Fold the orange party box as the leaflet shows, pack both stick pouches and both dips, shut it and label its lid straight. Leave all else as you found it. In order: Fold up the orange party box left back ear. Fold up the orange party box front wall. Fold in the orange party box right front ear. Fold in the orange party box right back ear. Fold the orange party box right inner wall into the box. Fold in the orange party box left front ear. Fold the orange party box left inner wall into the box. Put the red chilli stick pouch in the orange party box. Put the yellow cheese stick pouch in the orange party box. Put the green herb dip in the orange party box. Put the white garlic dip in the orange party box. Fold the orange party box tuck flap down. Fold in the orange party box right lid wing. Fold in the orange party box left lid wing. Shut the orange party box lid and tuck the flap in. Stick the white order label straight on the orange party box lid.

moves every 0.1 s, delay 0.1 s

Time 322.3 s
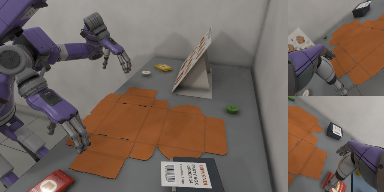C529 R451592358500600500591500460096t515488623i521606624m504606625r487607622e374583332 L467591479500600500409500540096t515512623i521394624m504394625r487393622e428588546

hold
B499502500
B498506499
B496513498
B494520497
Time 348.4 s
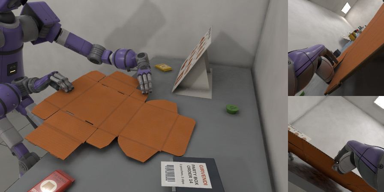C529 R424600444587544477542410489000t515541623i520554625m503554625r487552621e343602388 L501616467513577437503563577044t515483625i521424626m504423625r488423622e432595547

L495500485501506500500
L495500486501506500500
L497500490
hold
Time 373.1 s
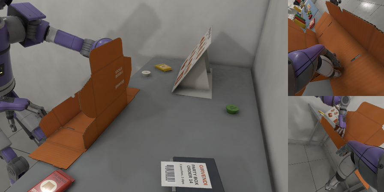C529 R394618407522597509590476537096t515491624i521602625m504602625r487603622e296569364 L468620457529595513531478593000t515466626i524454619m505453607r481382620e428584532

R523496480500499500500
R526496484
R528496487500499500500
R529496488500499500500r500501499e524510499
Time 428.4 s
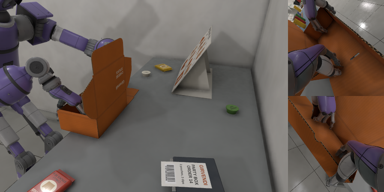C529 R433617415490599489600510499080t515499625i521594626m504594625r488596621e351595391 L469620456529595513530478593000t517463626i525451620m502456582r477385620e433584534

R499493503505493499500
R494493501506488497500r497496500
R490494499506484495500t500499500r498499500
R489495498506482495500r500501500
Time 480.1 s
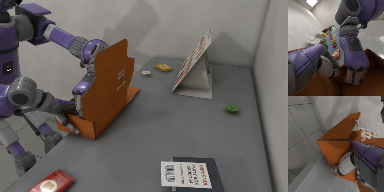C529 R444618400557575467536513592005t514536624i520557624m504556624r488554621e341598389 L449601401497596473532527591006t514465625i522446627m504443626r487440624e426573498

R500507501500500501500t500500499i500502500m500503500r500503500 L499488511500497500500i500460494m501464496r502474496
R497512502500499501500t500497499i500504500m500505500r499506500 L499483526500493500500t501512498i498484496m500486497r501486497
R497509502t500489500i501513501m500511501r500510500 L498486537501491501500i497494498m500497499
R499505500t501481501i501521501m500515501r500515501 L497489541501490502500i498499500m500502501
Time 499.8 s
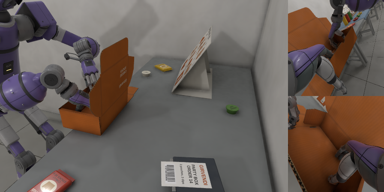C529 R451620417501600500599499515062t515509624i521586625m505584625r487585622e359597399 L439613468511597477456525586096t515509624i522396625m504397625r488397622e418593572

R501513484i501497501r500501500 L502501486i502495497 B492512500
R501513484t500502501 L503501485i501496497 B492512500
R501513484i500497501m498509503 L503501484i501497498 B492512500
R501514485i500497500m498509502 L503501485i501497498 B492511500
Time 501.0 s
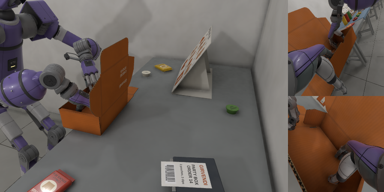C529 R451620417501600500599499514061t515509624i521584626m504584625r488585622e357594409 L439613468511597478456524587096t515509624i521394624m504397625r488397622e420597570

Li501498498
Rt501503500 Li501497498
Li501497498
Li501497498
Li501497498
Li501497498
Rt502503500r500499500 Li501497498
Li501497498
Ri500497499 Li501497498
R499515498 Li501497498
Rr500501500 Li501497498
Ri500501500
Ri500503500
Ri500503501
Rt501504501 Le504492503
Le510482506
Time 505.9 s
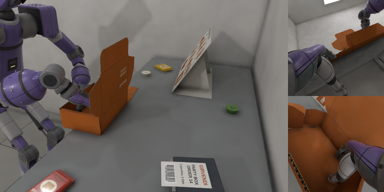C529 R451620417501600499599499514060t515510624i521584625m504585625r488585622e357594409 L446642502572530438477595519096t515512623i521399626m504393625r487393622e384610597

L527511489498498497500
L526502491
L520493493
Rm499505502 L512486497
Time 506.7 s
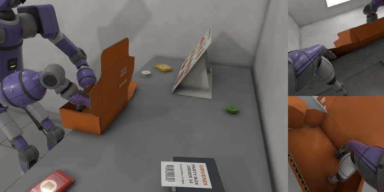C529 R451620417501600500599499514060t515510624i521584625m504585625r487584621e357594409 L458635499573526437480597517096t515512623i521399626m504394625r487393622e390612590

L502459500508508508500
Rt499498500r500502501 L496461492511507510500
Rm500505502 L493463487513508511500
L492464484513509511500i500494498
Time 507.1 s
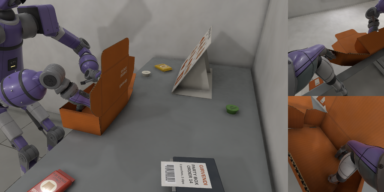C529 R451620417501600500599499514060t515510624i521584625m504585625r487586622e357594409 L457619498561543434471590532096t515512623i520400626m504394625r487393622e394599602

L490468481512510510500i501492497
L490472479511511509500i501491497
Rr500499499 L491477479512512508500i501492497
L492482481512512508500i501493497
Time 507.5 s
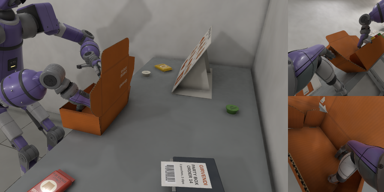C529 R451620417501600499599499514060t515509624i521584625m504584625r487587622e357594409 L452607490544562435466578552096t515512623i520396625m504393625r487393622e402587605

L493486482512512507500e526467492
L494488483511511506500i502496498e522473490
L496492489507507504500
hold
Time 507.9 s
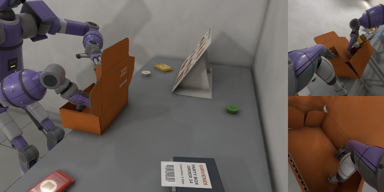C529 R451620417501600499599499514060t515509624i521584625m504584625r488585621e357594409 L448601484528576441469565569096t515512623i521394624m504393625r487393622e414573602

hold
hold
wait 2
L503501498
Ri500501500 L503502497
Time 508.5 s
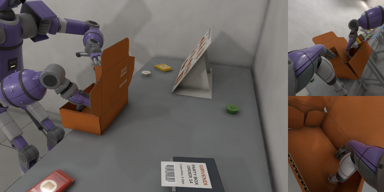C529 R451620417501600500599499514060t515509624i521584625m504584625r488585621e357594409 L448601483526576441469565570096t515512623i522394624m504393625r487393622e415571601

Rt499498501 L503502497
Li500496498
Rr499501500
Rm499506501
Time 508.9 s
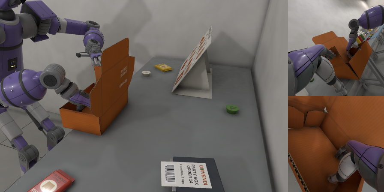C529 R451620417500600499599500514060t515510625i521585625m504584625r488585621e357594409 L448601483526576441469565570096t515512623i522394624m504393625r487393622e415571601

Li500496498
Ri500499500
Rt499497499
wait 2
Rr500502500
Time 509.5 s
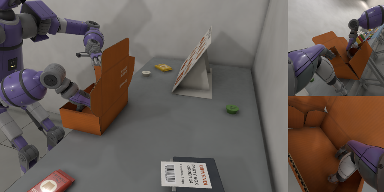C529 R451620417500600499599500514060t515510624i521585625m504585625r487585621e357594409 L448601483526576441469565570096t515512623i521394624m504393625r487393622e415571601

Rm500505502 Li500495497
hold
Li500494497
Rr500501500
Li501494497
Ri500498500 Li501494497
Le498505500
Rr499500500 Li501494497e496511500
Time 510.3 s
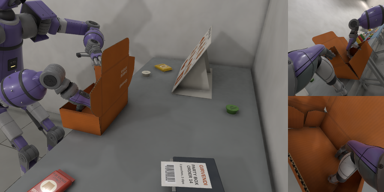C529 R451620417501600500599499514061t515509624i521585625m504584625r488585622e357594409 L448601483526576441469565570096t515512623i521393624m504393625r487393622e415571601

Ri499498500 Le495513500
Le495513500
Le496511500
hold
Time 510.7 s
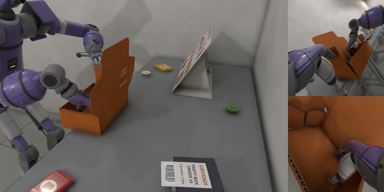C529 R451620417501600499599499514061t515509624i521584625m504584625r487585622e357594409 L448601483526576441469564570096t515512623i521392623m504393625r487393622e413576601

Rt499498501
Li501496498
Rm500506502
hold
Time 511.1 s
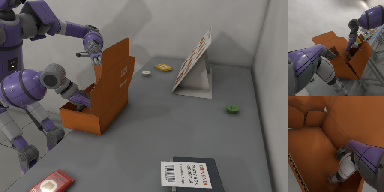C529 R451620417500600499599500514060t515510625i520584625m504584625r487585622e357594409 L448601483526576441469565570096t515512623i521392623m504393625r487393622e413577601

Ri500499501 L504499495502502501500t500490501i500505501m500506500r500505500
L508494488506505503500t500485501i500512502m500511500r500511500e517484488
L513490483510508504500t500484501i500513501m500513500r500512500e525474481
R498515498t499497499i501500500 L514489479512510504500t500487500i500510500m500513500r500512500
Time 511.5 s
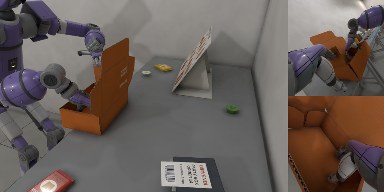C529 R451620417500600500599500514059t515510625i520583626m504584626r487585622e357594409 L451599479520582446472558576080t515499624i521404626m504403625r488403622e419571597

L515490477513511504500t500494500i500509499m500513500r500512500
Rr501500500 L514493476513512503500t500494500i500510500m500511500r500511500
L513495475513512503500t500496500i500505500m500505500r500505500
L511499476513512502500t500493500i501502500r500504500
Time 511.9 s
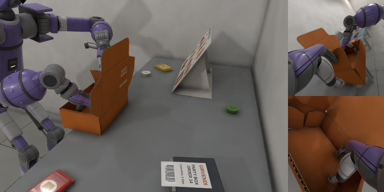C529 R451620417501600500599499514060t515509624i521584626m504584625r488585622e357594409 L456595471508591460484541590058t515491624i520419625m504417625r488415622e430560583

R498515499m499506502 L510503477513512500500t501482499i500506500m500504500
Ri501501500 L509507478513512498500t500499500i501498500m500501500
Rr499500500 L508510480513512496500i500495500e511494463
L507513483512512494500i500491500e508495467
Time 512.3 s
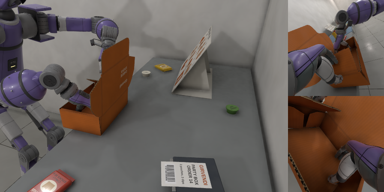C529 R451620417501600500599499514060t515509624i521584626m504584625r488585622e357594409 L458597463504596474499526597046t516482624i521424625m504418625r488417622e434559571

L506514486510512492500i500492500e506498470
L505514489509511490500t500502500i500494501e503497479
Rt498498501 L506514492508510488500
Ri500501500 L506515495506508486500
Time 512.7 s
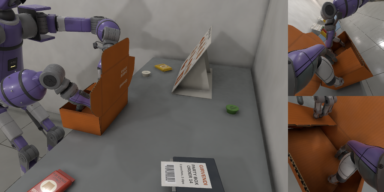C529 R451620417501600500599499514061t515509624i521584626m504584625r487585622e357594409 L461602459513598486518511598057t515488624i521415625m504417625r488417622e437557558

Rm498506502 L506516496504507484500i500501500
Rm498506501 L505517498502507484500
L504517499500506486500i500503500
L503511500499503491500i500503500
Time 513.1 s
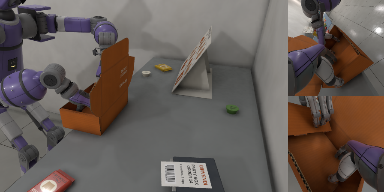C529 R451620417500600500599500514060t514510625i521584625m504585625r487585622e357594409 L463608458534593488530501595058t515489624i521414625m504417625r488417622e437557556

Rt499497499r501500500 Li500504500
hold
Li500504500
Rm500505502 L502503500t500497500i500501500m500503500r500503500
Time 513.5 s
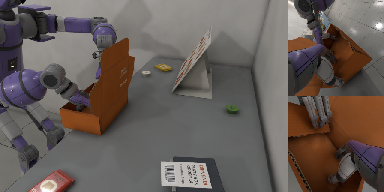C529 R451620417500600500599500514061t514509624i521584625m503585625r488585622e357594409 L463609458539591487532500595057t515489624i521415625m504417625r488417622e437558557

Rt500498500 L503505500501500500500t500495500i500499500m500505500r500505500
Rr499500500 L503506499r500505500
L503507499501500501500t500496500m500505500r500505500
L502507500t500496500m500499500r500505500
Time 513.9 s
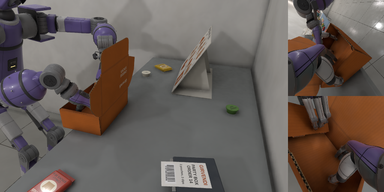C529 R451620417501600500599499514061t515509624i521584625m504585625r487585622e357594409 L464611458538591487532500595051t515484624i521414625m504422625r488423622e437559557

Ri499500500 L502507500t500496500r500505500
L502507500502500500500r500505500
L503507500t500497500r500505500
Rt500498501 L503507501501499501500t500497500r500505500
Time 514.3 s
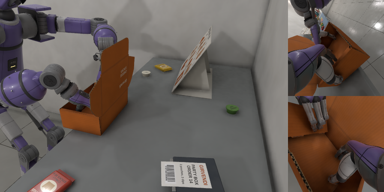C529 R451620417501600500599499514061t515509624i521584625m504585625r487585622e357594409 L464612459538592488532499595049t515481624i521414625m504420625r488428622e437559557

L503507502t500497500r500505500
Rm500505502r501500500 L503507502t500497500r500501500
L504507502501500500500t500497500
L504508502502500501500t500497500r500499500
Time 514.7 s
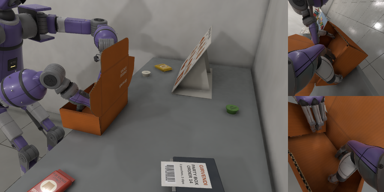C529 R451620417500600500599500514060t515509625i521585625m504585625r488585622e357594409 L465614460538592489532499595045t515477624i521414625m504420625r487430622e437561557

L504508502t500497500
L503508502t499497500
Rt500498500r499501499 L503507503501499501500t499497500
L503507503t500497500
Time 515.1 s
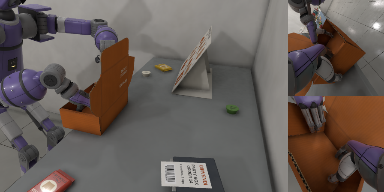C529 R451620417500600500599500514060t515509625i521584625m504585625r488585622e357594409 L465616460537592490532498595042t515474624i521414625m504420625r487429622e437561557

L503507502t500497500
Rt500497499m500504502 L503507501501500500500t500497500r500501500
Rr499502500 L503505501t500497500
Lt500497500m500499500
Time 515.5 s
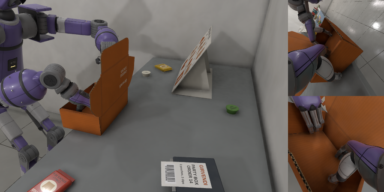C529 R451620417501600499599500514061t515509624i521585625m504585625r488584621e357594409 L466618462537592491531497595038t515470624i521414625m504420625r487428622e437562557

hold
Ri500499500r499502500 Lt500498500
Lt500498500
Rr499502501 Lt500497500
Rt500498501 L502502500
Lt500497500
Ri501499500r500501500 L502502500
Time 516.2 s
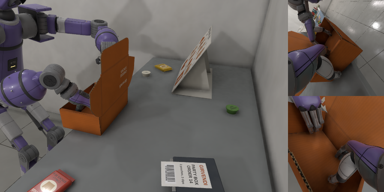C529 R451620417501600499599499514061t515509624i521584625m504585625r487586622e357594409 L466618462537592491531497595034t515466624i521414625m504419625r487428622e437562558

L502502500t500499500r500501500
L502502500t501485494i500510499m500505499r500495500
Rr500500499 L502502500t503471485i500520498m500510498
L502502500t505462477i499525496m500513497
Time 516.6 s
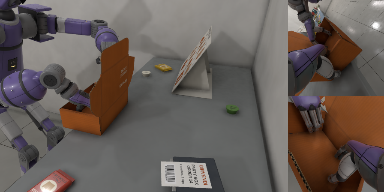C529 R451620417500600499599500514060t515509625i522584625m504585625r487586622e357594409 L466619462537592491531497595027t515462623i521419625m504421625r487424622e437562558

L501501499t505466480
Rt500498500i499500500r500501500 L501501499t505466481i499522496m500513498r501507498
Rm499504502 Lt505467481i500521496m500512498
Ri499501500 Lt505467481i500519496m500511498
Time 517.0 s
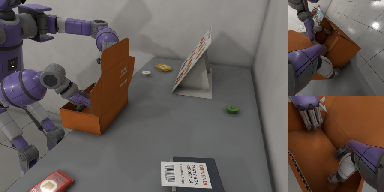C529 R451620417500600499599500514060t515509625i521584625m504585625r487584621e357594409 L467619464537593491531497595013t515455621i520427625m504427624r487426621e436563559

L499500496t505468481i500516496m500509498r500504500
Lt504470482i500513496m500507498r500504500
L499499495i500514496
Lm501508498r500504500
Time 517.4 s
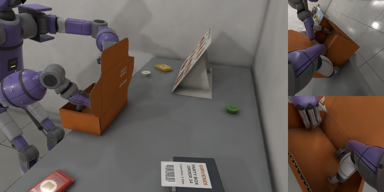C529 R451620417501600499599500514061t514509624i521584625m504584625r487585622e357594409 L467619464537593492531496595004t516451621i521432624m504432624r488432621e436562559

Rt502499500 L499500495
Rm500505502 L499500496
Lm500508497r500501500
Rt502500500i501502501 Lt504471482
L500500496
Rm501505502
Rt502500500r500501500 Li499515495r500502499
Rr500499500
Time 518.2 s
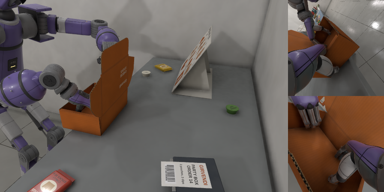C529 R451620417501600499599499514061t515509624i521584626m504584625r488585622e357594409 L467619464537592491531496595004t516450621i521432624m504432624r488431621e436563559

hold
Lt504472482m500509496r500505499
Rt502500501i500502500 L500496496498500495500
Rm500505502 L501494496497500491500e500493506
L501494495496499489500t504472483r501502499
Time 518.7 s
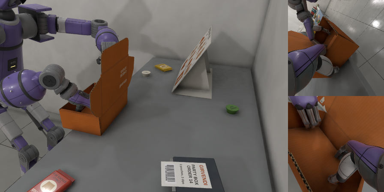C529 R451620417501600500599499514061t515509624i521584626m505584626r488584622e357594409 L467619464541591491531496595004t516450621i520432624m504432624r487432621e436562560

Ri500502499 L501494495495499488500t503471483i500517495m501511496r501506498
Rm499504501r500501500 L500495496495500487500
L500496496495500487500t502469481r500505499
Rt502500500i500499500 L500497497495500487500i499515495
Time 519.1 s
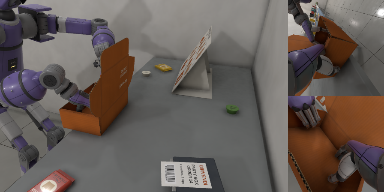C529 R451620417500600499599500514061t515509625i521586625m504585625r488584622e357594409 L467618464555583488529495596004t518452622i521433624m505433624r488433621e436562563

L500497497495501488500
Lt500466479i499515495m500510496r500505499
hold
Ri499498500
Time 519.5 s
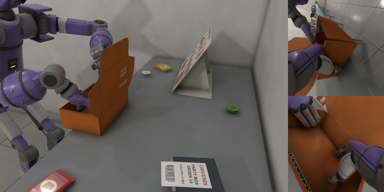C529 R451620417500600499599500514061t515509625i521586625m503585625r488585622e357594409 L468617463562577486528495596004t519452623i521434624m505434623r488434621e435564564

Rm501504502 Lt498465478
L501500498
Rt502501499 L501506498
Ri500498501 L501511498
Ri500497501 L501514498t498465478i499513496r501505498
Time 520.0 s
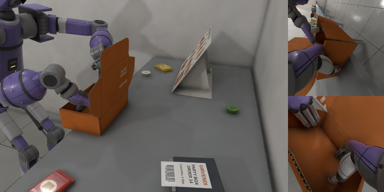C529 R451620417500600499599500514061t515509624i521585625m504585625r488585622e357594409 L468618463562577486528495596004t519453623i521434624m505434623r488434621e435564564

L501516499498501495500t503462475i499516494m500509497r500504499
R499516500m501504502 L501517499
Rt500500501 L501518499
L501519499
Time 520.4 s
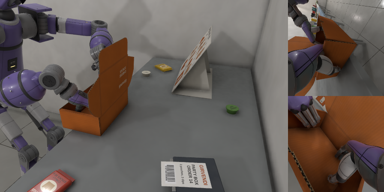C529 R451620417502600499599499514061t516509624i521585626m504585625r488585622e357594409 L468618463562577486528496596003t518453623i521435624m504434623r488434621e435565564

Ri500496500
Rm501503502
Rt499499501 L501519499
Ri501496500
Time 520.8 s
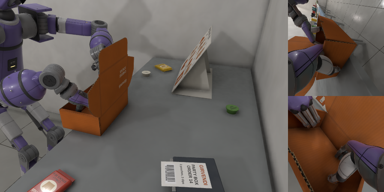C529 R451620417501600499599499514060t516510625i521583626m504585626r488584622e357594409 L467618463562577486527496596003t518453624i521435624m504434623r487434621e435565564

hold
Rt499499500r499501500
R499517500i500499499m502503501
R499515500t498495499i500503499m502506501r499504500
R499509500t498494499i500504499r499505500 L501516499499501496500
R499500501i500505500m502506501r499505500 L501513499
R498487501m502506502 L501509499499501497500
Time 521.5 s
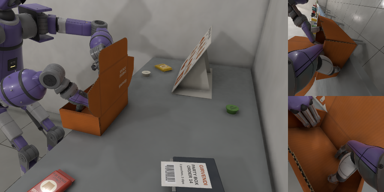C529 R451620417500600499599500513063t515508624i521584625m504586625r487587622e357594409 L467618463561578486527496596003t518453623i521435624m504434623r487434621e435565564

R498474502t501500500 L501506499
R497462501t501501500m499499499r500501499 L501503500500500498500
R496458502m498496498r501500500 L503501500500500499500
R495456502t500501500r501499500 L512500494
